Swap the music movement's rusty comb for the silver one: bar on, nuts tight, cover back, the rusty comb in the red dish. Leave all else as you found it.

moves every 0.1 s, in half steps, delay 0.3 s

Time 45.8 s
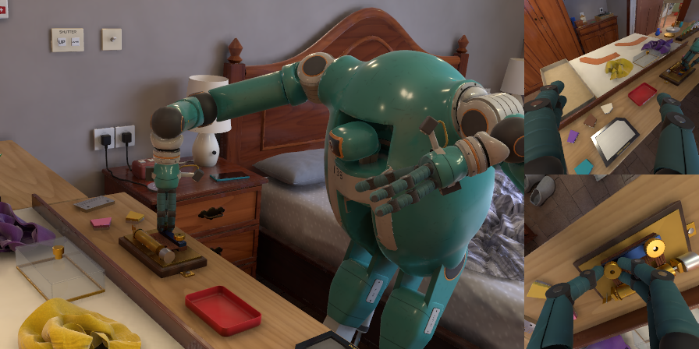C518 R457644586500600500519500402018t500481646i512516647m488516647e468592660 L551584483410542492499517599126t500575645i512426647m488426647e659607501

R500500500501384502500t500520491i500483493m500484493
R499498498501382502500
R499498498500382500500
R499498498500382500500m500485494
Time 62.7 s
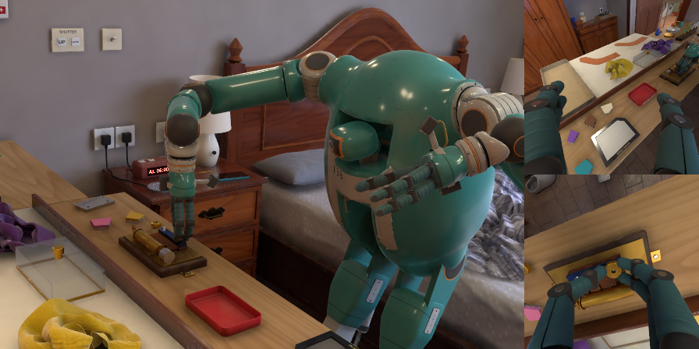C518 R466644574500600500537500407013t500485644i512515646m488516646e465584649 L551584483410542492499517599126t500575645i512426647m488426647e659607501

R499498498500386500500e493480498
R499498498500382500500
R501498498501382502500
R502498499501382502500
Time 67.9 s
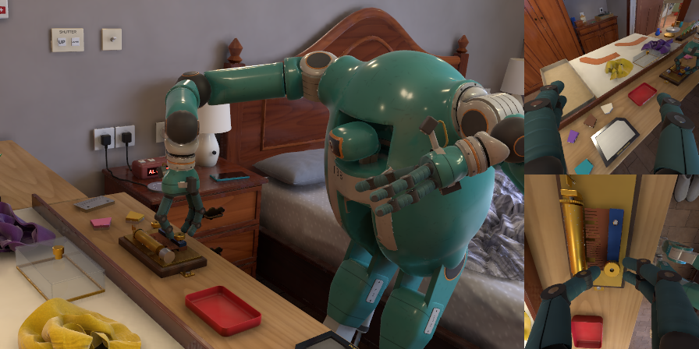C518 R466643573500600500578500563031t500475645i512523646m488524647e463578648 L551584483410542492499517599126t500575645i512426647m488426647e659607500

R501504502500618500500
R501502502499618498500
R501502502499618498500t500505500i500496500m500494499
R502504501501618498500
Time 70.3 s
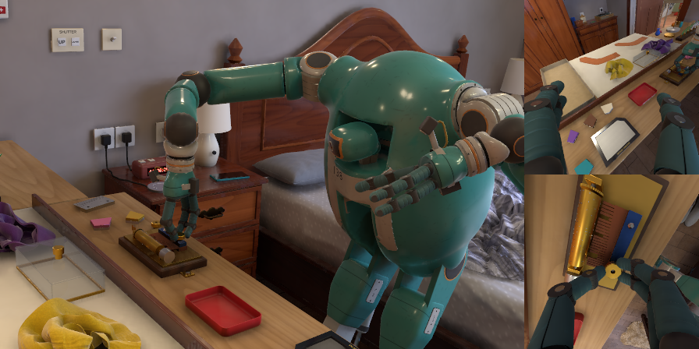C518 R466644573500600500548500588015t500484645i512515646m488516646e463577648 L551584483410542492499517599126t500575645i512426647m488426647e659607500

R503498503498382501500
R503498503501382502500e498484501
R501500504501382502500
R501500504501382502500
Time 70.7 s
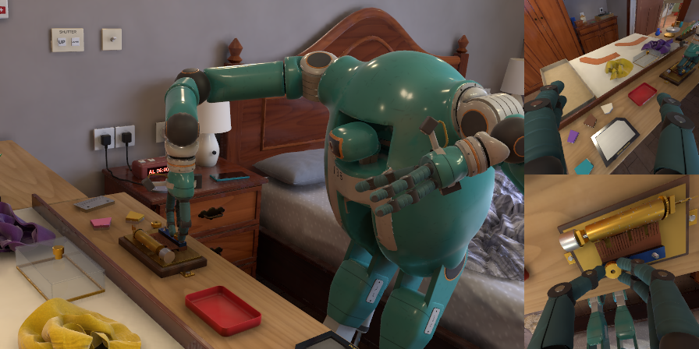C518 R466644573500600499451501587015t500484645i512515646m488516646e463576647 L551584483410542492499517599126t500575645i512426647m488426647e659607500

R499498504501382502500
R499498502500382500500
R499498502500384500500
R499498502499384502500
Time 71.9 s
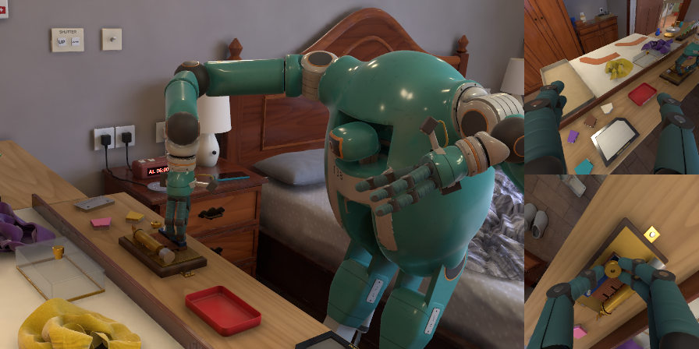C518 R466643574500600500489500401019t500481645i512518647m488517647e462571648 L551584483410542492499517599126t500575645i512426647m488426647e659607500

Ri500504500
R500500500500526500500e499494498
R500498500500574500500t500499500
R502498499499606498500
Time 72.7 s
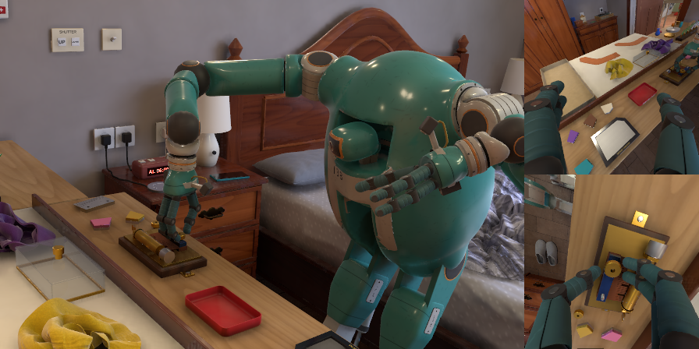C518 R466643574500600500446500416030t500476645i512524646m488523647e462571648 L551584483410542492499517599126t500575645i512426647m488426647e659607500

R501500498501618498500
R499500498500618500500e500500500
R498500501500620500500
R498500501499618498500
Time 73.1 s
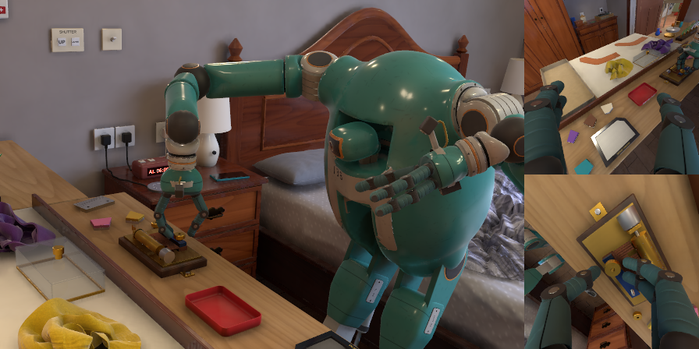C518 R467642573501600500400501500030t500476645i512524646m488523647e462573648 L551584483410542492499517599126t500575645i512426647m488426647e659607500

R500502500499618498500
R499500498501618498500
R499498498501618498500
R498500501500618500500
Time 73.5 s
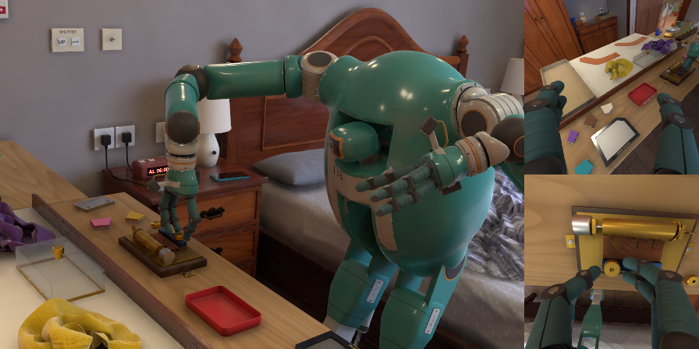C518 R466643573500600499438501579030t500476645i512524646m488523647e463573648 L551584483410542492499517599126t500575645i512426647m488426647e659607500

R498502501500618500500
R498500501501616498500
R500500500501616498500
R500500500500618500500e501502502
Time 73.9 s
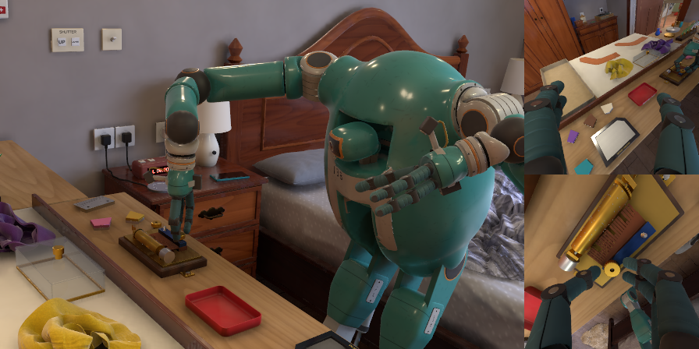C518 R466643573500600500523500597030t500476645i512524646m488523647e463576648 L551584483410542492499517599126t500575645i512426647m488426647e659607500

R501500502500618500500
R499500502499618498500
R499502502499618498500
R499502502502618499500
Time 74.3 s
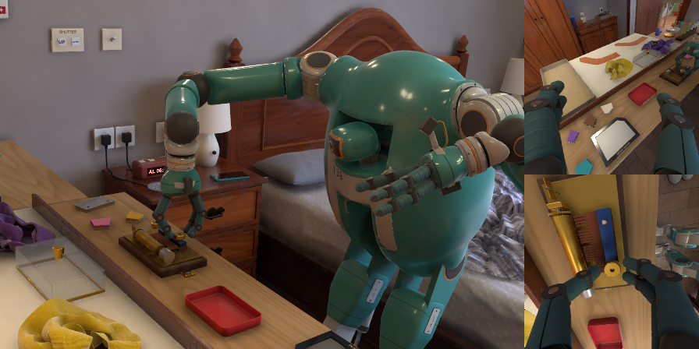C518 R466642573500600500590500544030t500476645i512524646m488523647e463577648 L551584483410542492499517599126t500575645i512426647m488426647e659607500

R501504502501618498500
R502504499499618498500t500505500i500496500m500495500
R502504501500618500500
R501502502500590500500m500495500
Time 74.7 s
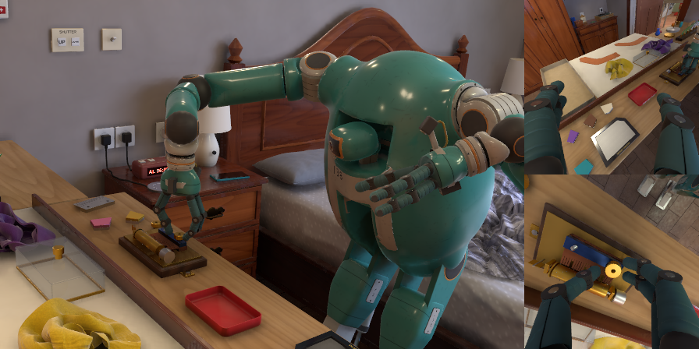C518 R466643574500600500590500457030t500476645i512524646m488523647e464579649 L551584483410542492499517599126t500575645i512426647m488426647e659607500

R500500500499542498500t500505500i500496500m500495500
Rt500505500i500496500m500495500
R500500500500502500500i500496500m500499499
Rt500499500i500496500m500500499
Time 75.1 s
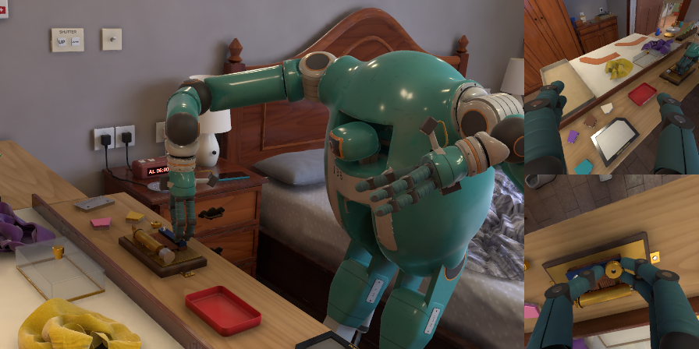C518 R466643574500600500538500407022t500480645i512520646m488519647e464583649 L551584483410542492499517599126t500575645i512426647m488426647e659607500

Rt500507497i500495498m500493497
R500500500500472500500t500515493i500490496m500486495
R500500500501424502500t500516493e498484499
R499500498501394502500t500515494
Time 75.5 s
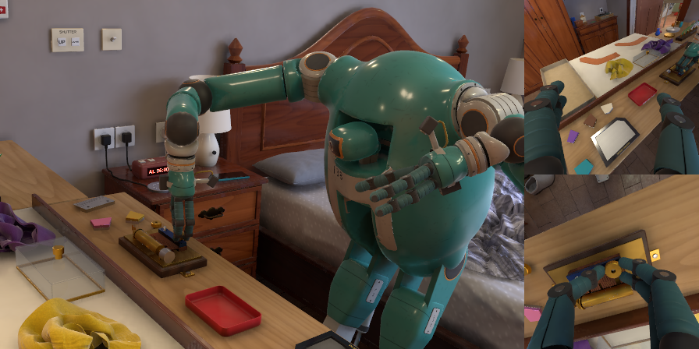C518 R466643574500600500536500407019t500482646i512518647m488518647e464583649 L551584483410542492499517599126t500575645i512426647m488426647e659607500

R499500498500384500500m500488496
R499500498500382500500
R502498499501382502500
R502498499499382502500
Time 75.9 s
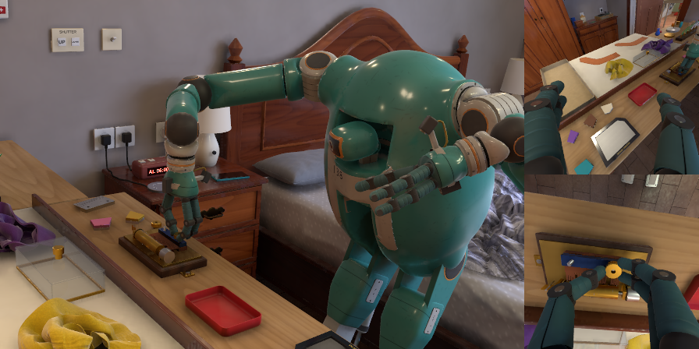C518 R466644574500600500582500442015t500484645i512516646m488516646e464580649 L551583483410542492499517599126t500575645i512426647m488426647e659607501

R502500499500382500500t500515494i500491497m500487496
R502500499501382502500t500518492i500489496m500486495
R502500499501382502500t500520491i500488495m500485494
R502500501501382502500t500521490i500487495m500484494
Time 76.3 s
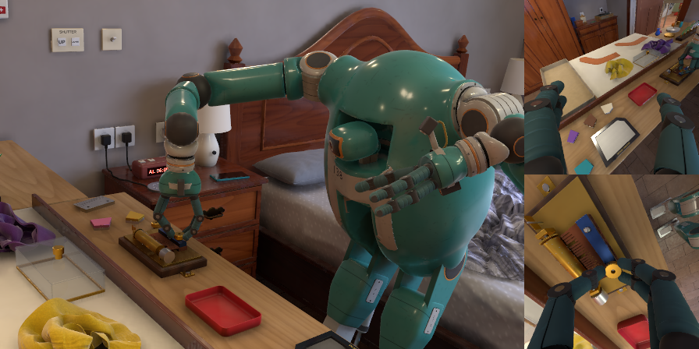C518 R466644573500600500596500528015t500484645i512516646m488516646e463578648 L551584483410542492499517599126t500575645i512426647m488426647e659607501

R502500501500382500500
R502498501500382500500
R502498501501382502500
R501500502499382502500e496484501
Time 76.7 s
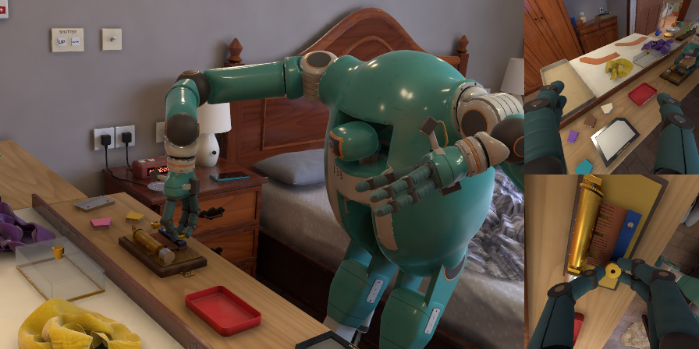C518 R466644573500600500538500592014t500484645i512515645m488516646e463577647 L551584483410542492499517599126t500575645i512426647m488426647e659607501

R501500504498382501500
R501498504501382502500t500518492i500489496m500487495
R501498502501382502500t500520491i500488496m500486495
R501500502500382500500t500521490i500487495m500485494
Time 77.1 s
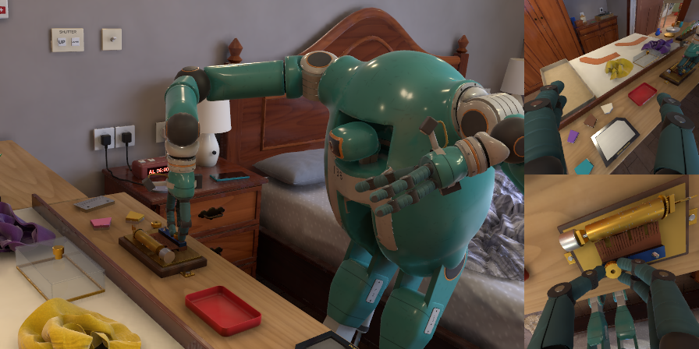C518 R466644573500600500452500588014t500484645i512515645m488515646e463574647 L551584483410542492499517599126t500575645i512426647m488426647e659607500

R499500502500382500500
R499500502499382502500
R499498502499382502500
R499498502501382502500t500518492i500489496m500487495
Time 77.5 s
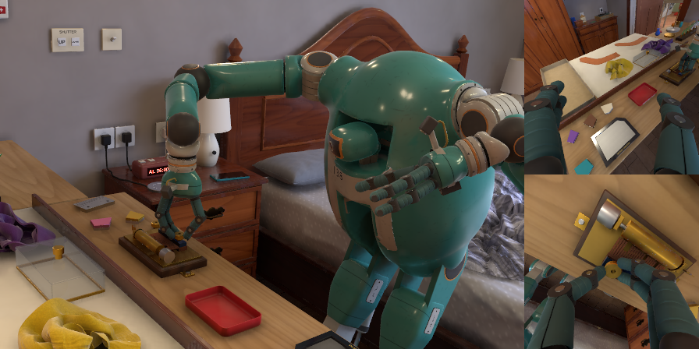C518 R467643573500600500401500517014t500484645i512516646m488516646e462573647 L551583483410542492499517599126t500575645i512426647m488426647e659607500

R498500501500382500500t500519491i500488495m500485495
R498498501500382500500t500510496i500494498m500492498
R498498501501382502500t500501500i500499500m500499500e499488498
R498500501501410502500t500498500i500501500m500501500
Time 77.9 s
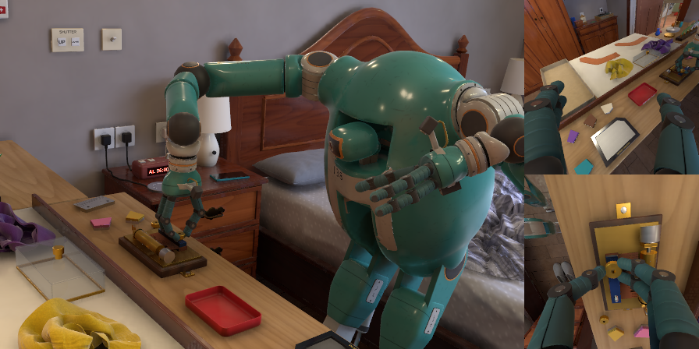C518 R467643574500600500425500433014t500484645i512516646m488516646e462572647 L551584483410542492499517599126t500575645i512426647m488426647e659607500

R498500501500458500500t500497500i500503500m500502500
R500500500499488498500t500497499i500504499m500504499
Rt500495500i500505500m500505500
Ri500505500m500505500
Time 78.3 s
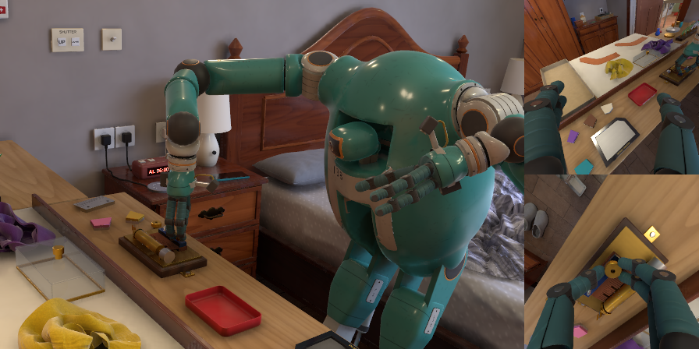C518 R466643574500600500489500401018t500482645i512517646m488517647e462570647 L551584483410542492499517599126t500575645i512426647m488426647e659607500

Ri500503500
R500500500500528500500i500502501
R500498500500574500500t500499500
R502498499500606500500
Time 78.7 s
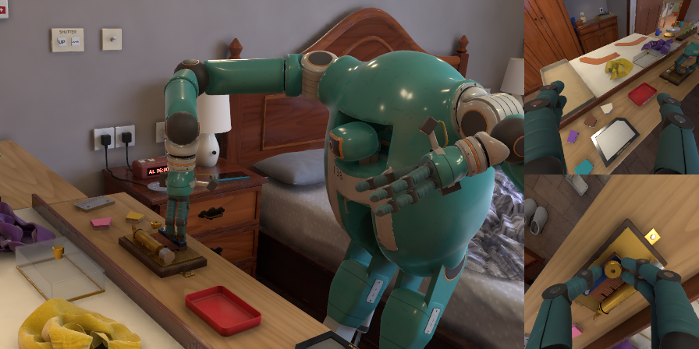C518 R466643574500600500491500400028t500477645i512522646m488522647e462570647 L551584483410542492499517599126t500575645i512426647m488426647e659607500

R502498499499616498500
R502498499499618498500
R499498498501618498500
R501498498501618498500e501500496
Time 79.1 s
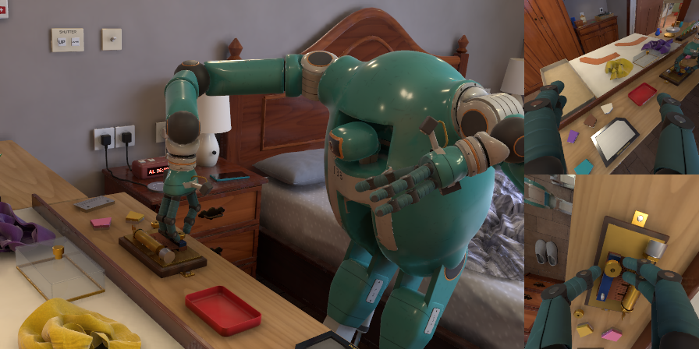C518 R466643574500600500437500422030t500476645i512524647m488523647e462571648 L551584483410542492499517599126t500575645i512426647m488426647e659607500

R500500500500618500500
R499500498500618500500
R500502500499618498500
R498500499499618498500
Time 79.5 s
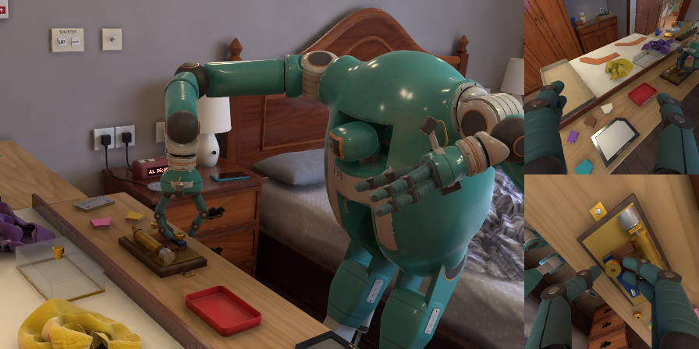C518 R467642573500600500400500501030t500476645i512524647m488523647e462572647 L551583483410542492499517599126t500575645i512426647m488426647e659607500

R498500499501618498500
R500500500502618499500
R500500500500618500500
R500500500499616498500e500502500
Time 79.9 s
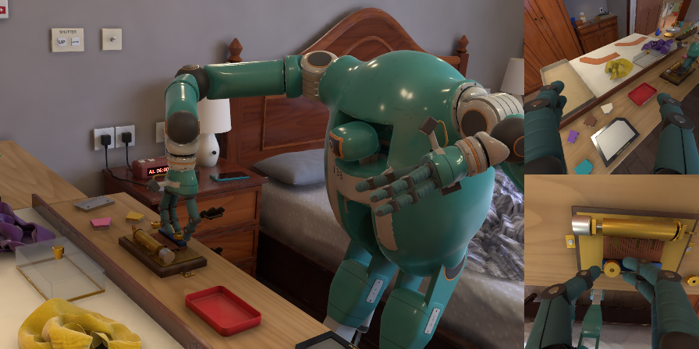C518 R466643573500600500438501578030t500476645i512524647m488523647e463573648 L551584483410542492499517599126t500575645i512426647m488426647e659607501

R498500501499618498500
R498498499500618500500
R500500500501618498500
R501500502501618498500
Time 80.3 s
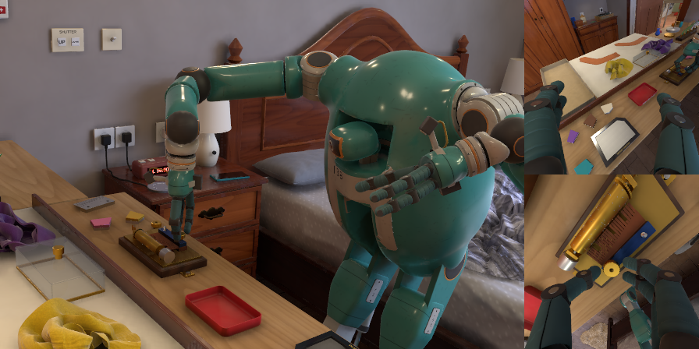C518 R466643573500600500522500597030t500476645i512524647m488523647e463575648 L551584483410542492499517599126t500575645i512426647m488426647e659607501

R499500502502618499500
R498500501500618500500
R501502502499618498500
R501502502499616498500
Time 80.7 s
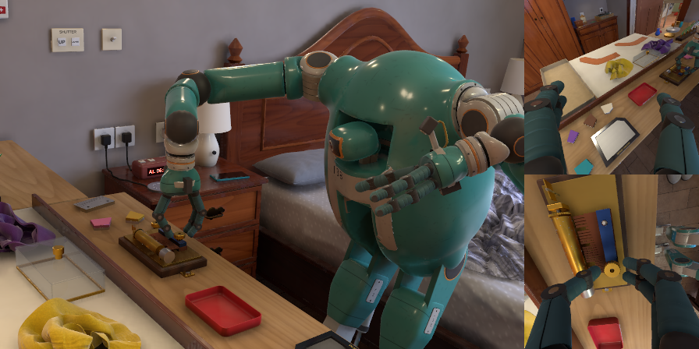C518 R466642574500600500590500543030t500476645i512524647m488523647e463577648 L551584483410542492499517599126t500575645i512426647m488426647e659607501

R501504502500618500500e501506502
R501504502500618500500t500505500i500495500m500495500
R500502500499618498500
R500502500499592498500i500494500m500495500
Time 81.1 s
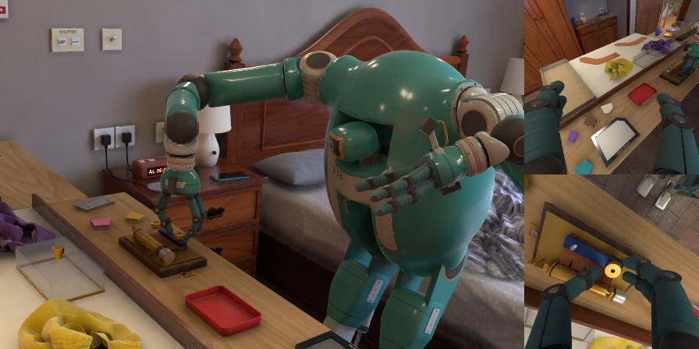C518 R466643574500600500590500457030t500476645i512524647m488523647e464579649 L551584483410542492499517599126t500575645i512426647m488426647e659607501

R501502502502544499500t500505500i500494500m500495500
Rt500504500i500494500m500495500
R500500500500500500500t500504500i500499500m500499500
Rt500503499i500496499m500496499
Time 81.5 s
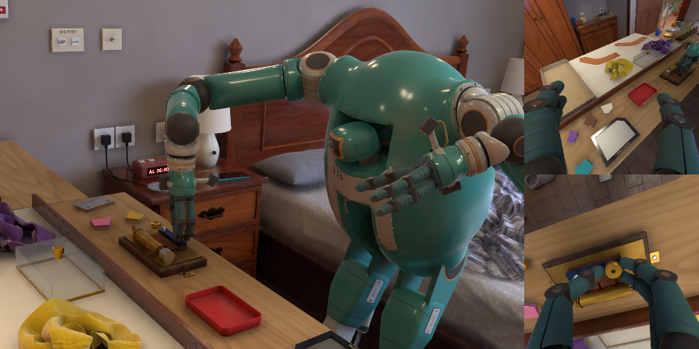C518 R466643574500600500537500407021t500481645i512519647m488519647e464581649 L551584483410542492499517599126t500575645i512426647m488426647e659607500

R500502500500472500500t500511495i500490496m500490496
R499502498500426500500t500518491i500483493m500484493
R499500498500394500500t500520490i500482492m500483493
R500498500501382502500t500520491i500483493
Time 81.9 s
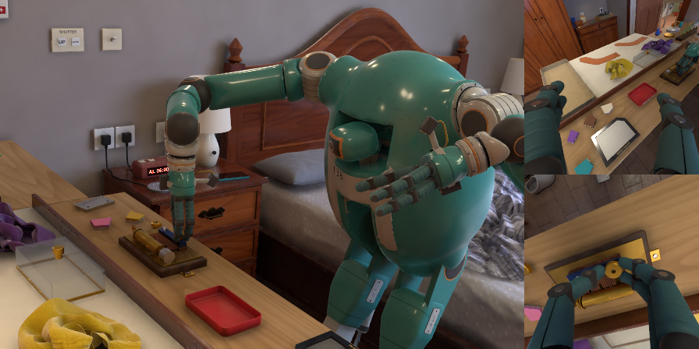C518 R466643574500600500539500408018t500483646i512517647m488518647e464581649 L551584483410542492499517599126t500575645i512426647m488426647e659607500

R500498500499382502500
R499498498498382501500
R502498499500382500500
R502498499501382502500e497482497
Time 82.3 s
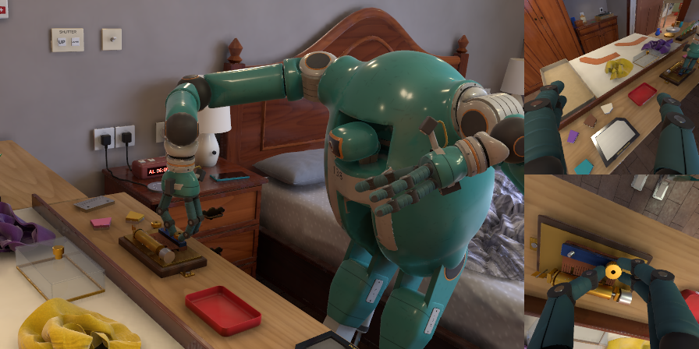C518 R466644574500600500593500462014t500484645i512515646m488516646e464580648 L551584483410542492499517599126t500575645i512426647m488426647e659607500

R502498499501382502500
R502498499501380502500
R502498499501382502500
R502498501500382500500
